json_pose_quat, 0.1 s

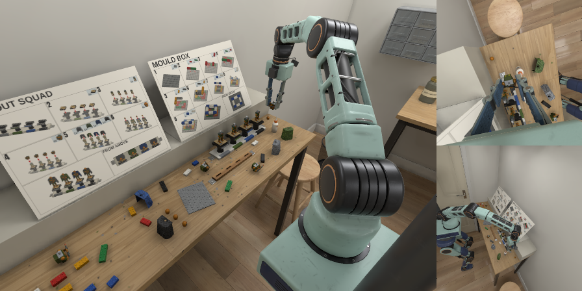R 542 -418 137, 1 1 -100, -100 -6 -1, 35. Base. Camera -35 394 635, 60 -51 -61, -64 -77 1
{"arm": {"position": [0.542, -0.418, 0.137], "rotation": [0.005, -0.728, 0.685, 0.000], "gripper": 0.035}, "base": [0.000, 0.000, 0.000]}

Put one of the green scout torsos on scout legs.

{"arm": {"position": [0.546, -0.406, 0.145], "rotation": [0.005, -0.831, 0.556, 0.001], "gripper": 0.027}}
